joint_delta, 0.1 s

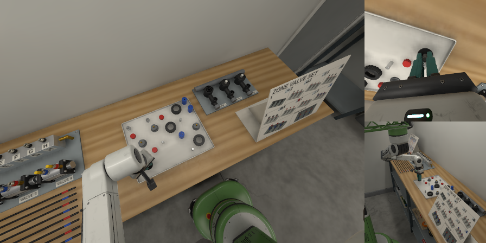R joints -106 67 111 100 -63 -75 -25, 587 295 55, 0 0 -100, -39 92 0, 13. Torso joints 594. Base. Head -28 68. Camera 492 168 630, 33 -18 -93, -47 -88 0

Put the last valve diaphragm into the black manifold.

R499510490514490487495487 B500500500 E500499
